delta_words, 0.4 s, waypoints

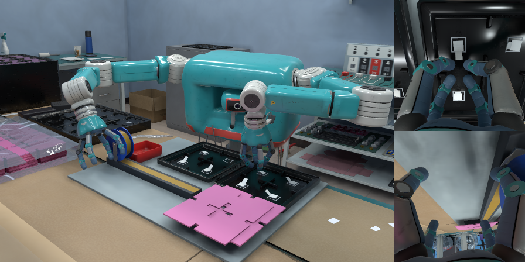R -266 407 968, 38 87 -32, 92 -40 -1, 110, tips 0 -62 123, 62 0 123, 0 61 123, -61 0 123. L 188 412 969, 15 98 16, 98 -16 7, 22, tips 0 18 123, 18 0 123, 0 -17 123, -18 0 123. Base. Camera 1219, 1 31 95, 100 -2 0

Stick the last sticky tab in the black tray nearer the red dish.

R left 4 away 3 tipaway 0t500500500i500500499m500501500r500500500 L right 0 ccw 1t500500500i499500499m500500500r500500500 B500500499
